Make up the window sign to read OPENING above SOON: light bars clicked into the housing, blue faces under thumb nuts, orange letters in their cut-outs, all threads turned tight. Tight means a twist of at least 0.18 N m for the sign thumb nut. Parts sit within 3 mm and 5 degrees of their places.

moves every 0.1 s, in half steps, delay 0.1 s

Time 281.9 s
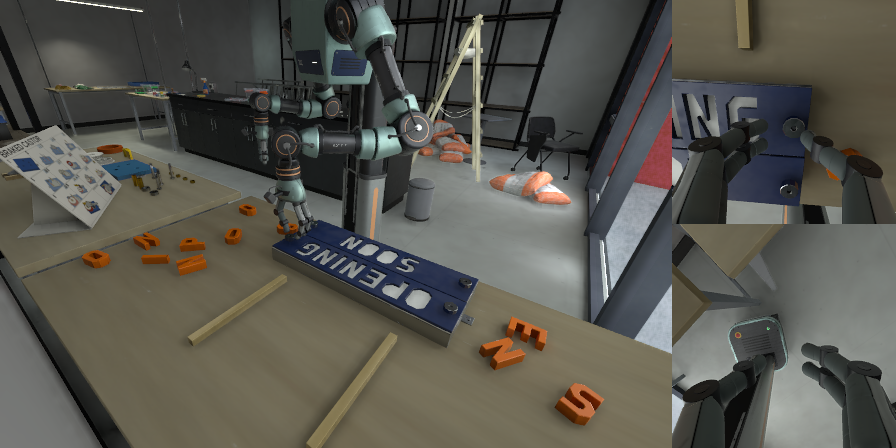C527 R428591576500600500475500597038t500472645i512527646m488527646e496539617 L474598431504600497421505561035t500527646i512475646m488475647e550536451

L501514503
L504504501
hold
hold
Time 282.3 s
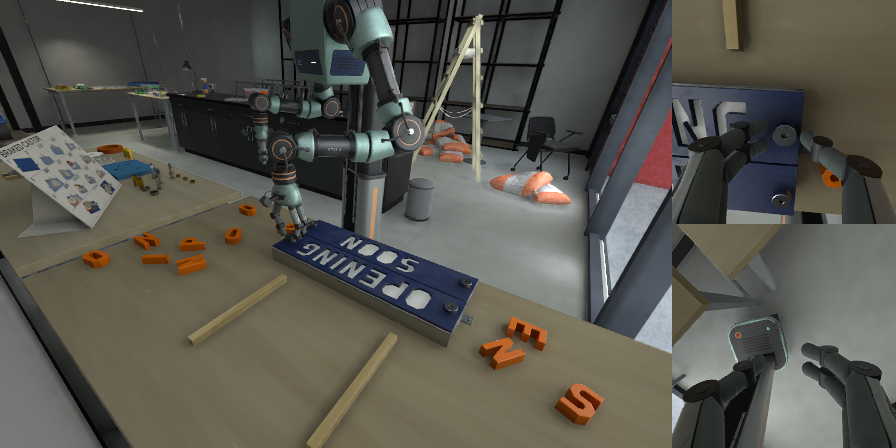C527 R428591577500600500475500597038t500472645i512527646m488527646e496539617 L473601431505600497421506561035t500527646i512475646m488475647e547539454

L500502500500502500500t500495500i500504500m500504500
L500504500500504500500m500505500
L500504500t500495500i500504500m500505500
Lt500499500i500504500m500505500
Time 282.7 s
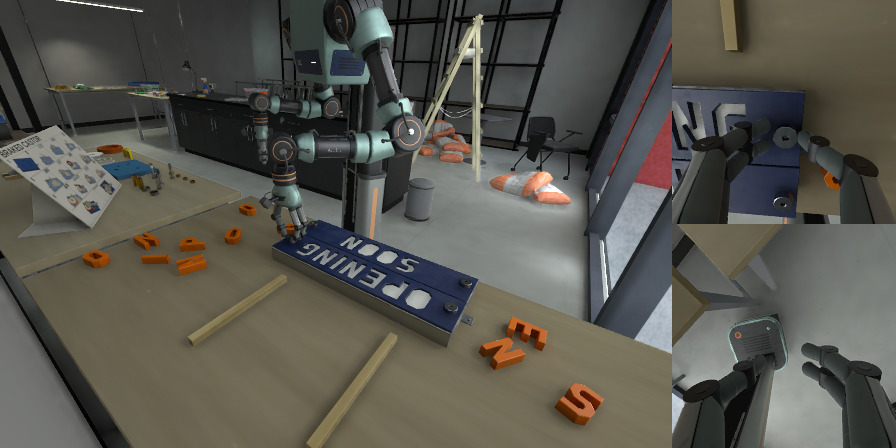C527 R427591577500600500475500597038t500472645i512527646m488527646e496539617 L473602431505600497422506563027t500523646i512478646m488479647e547539455

L502500501500502500500i500504500m500505500
Li500504500m500505500
Li500504500m500505500
L500500500500502500500i500504500m500505500
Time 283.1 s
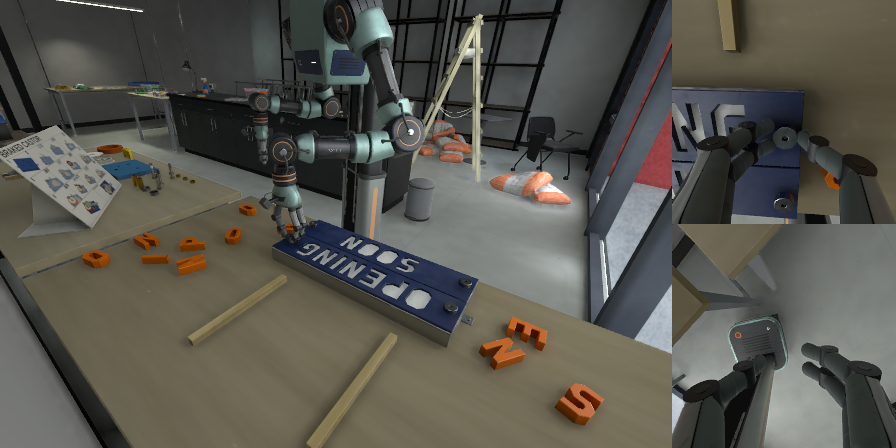C527 R428591577500600500475500597038t500472645i512527646m488527646e496539617 L473602431504600497423506563023t500523646i512482646m488484647e547539455

L500500500500510500500i500504500m500502500
L500500500500520500500i500504501m500500499
L501500503500534500500i500505500
L501500503499544502500t500493498i500504498m500506498
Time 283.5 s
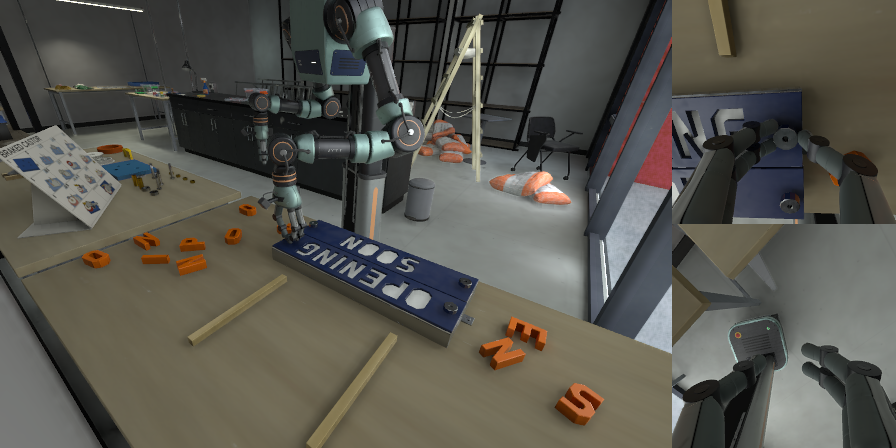C527 R428591577500600500475500597038t500472645i512527646m488527646e496539617 L473602431504600496433506574021t500523646i512486647m488485646e547539455

L502498501499554502500t500481493i500512494m500515495
L502498501500564500500t500474488i500519490m500521491
L502498501500576500500t500476489i500517492m500519492
L502498501500584500500t500474488i500519492m500521491
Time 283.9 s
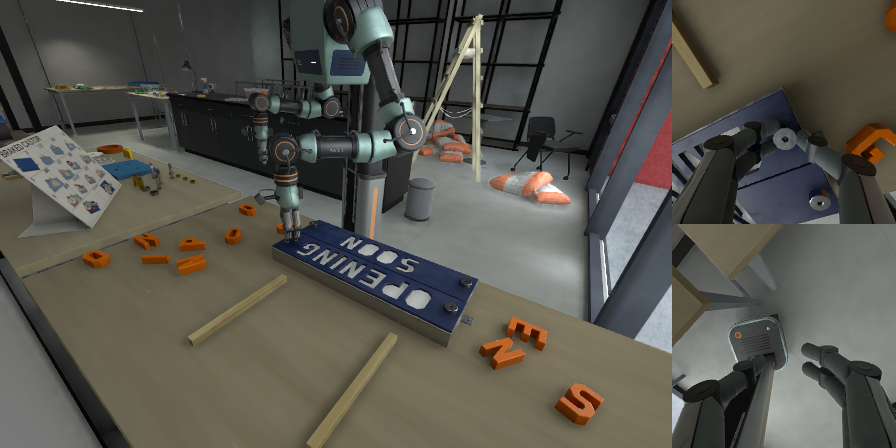C527 R427591577500600500475500597038t500472645i512527646m488527646e496539617 L473602431502600495467505594017t500520645i512487646m488486646e548539455

L502498501498592499500t500476489i500518492
L502498501498592499500t500475488
L504498501500590500500t500472486i500521490m500523489
L504498501500592500500t500469484i500523489m500526487
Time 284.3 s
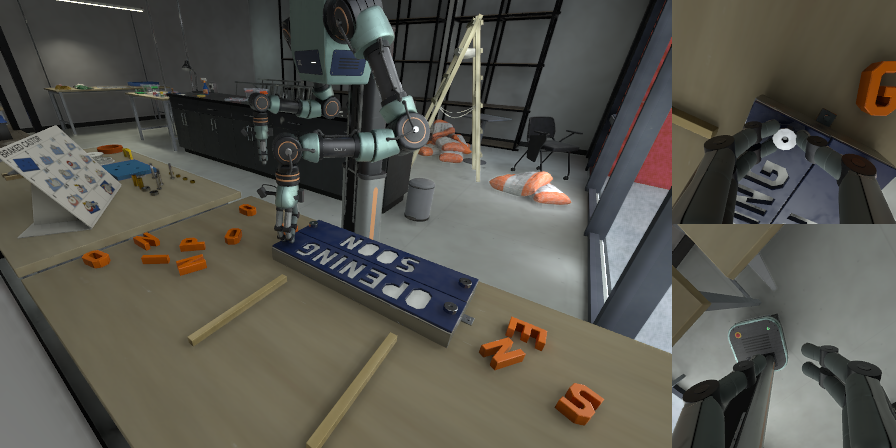C527 R427591577500600500475500597038t500472645i512527646m488527646e496539617 L473602431498600495541506591016t500520645i512487646m488486646e551537454

L503498499500590500500i500523488
L503498499500590500500
L503498499500592500500
L504498498500592500500
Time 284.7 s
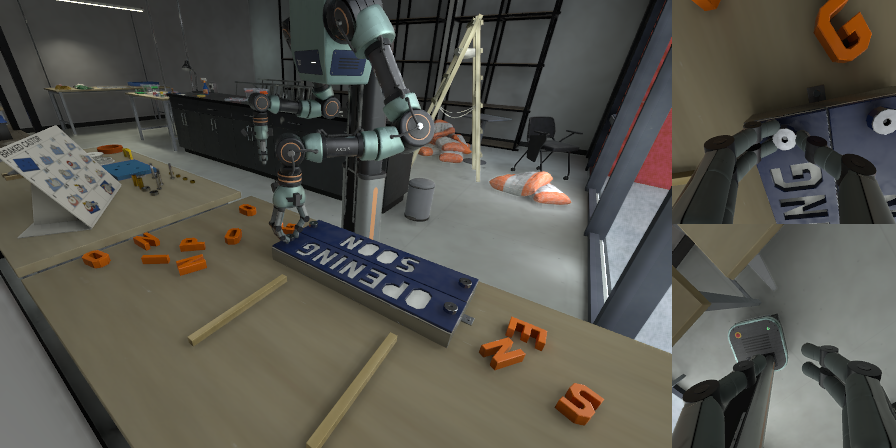C527 R427591577500600500475500597038t500472645i512527646m488527646e496539617 L473602431495600497585506553016t500520645i512487646m488486646e552535452

L504498498500592500500
L504498498500592500500
L502498497500592500500
L502498497499592502500
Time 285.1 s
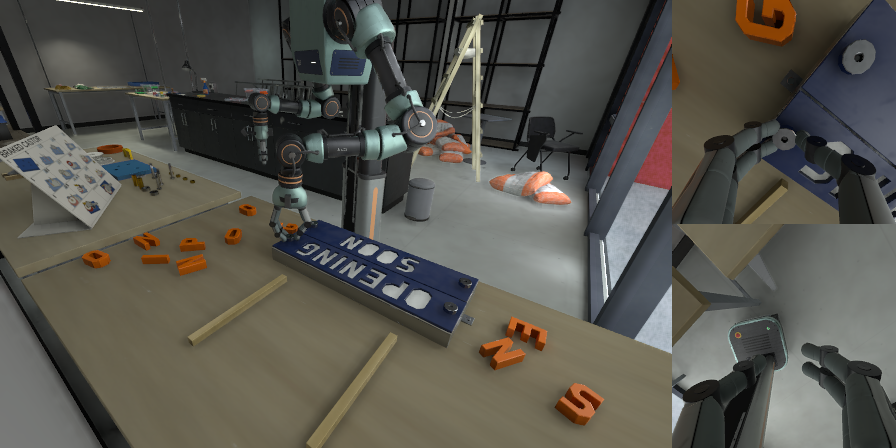C527 R427591577500600500475500597038t500472645i512527646m488527646e496539617 L473602432494600501599506488016t500520645i512487646m488486646e553534450

L502498497499590502500
L502498497498590499500
L501498498498590499500
L501498498500586500500
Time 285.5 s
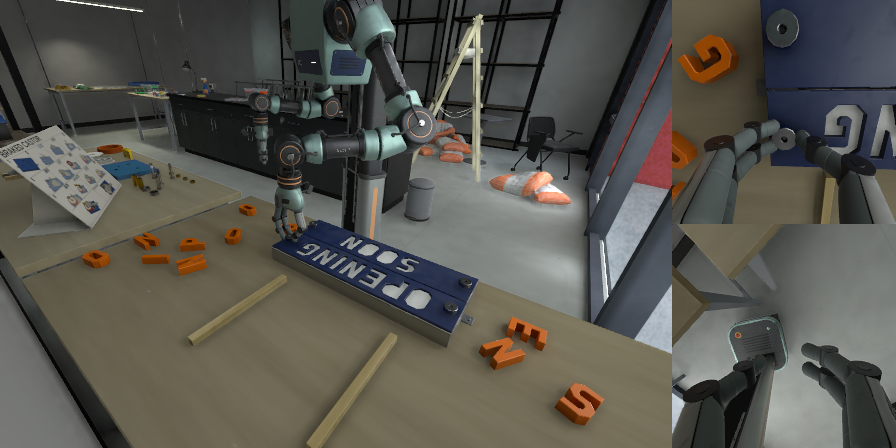C527 R427591577500600500475500597038t500472645i512527646m488527646e496539617 L473602432496600504570506429016t500519644i512487646m488486646e552534448

L501498498500568500500
L502498501500496500500
hold
hold
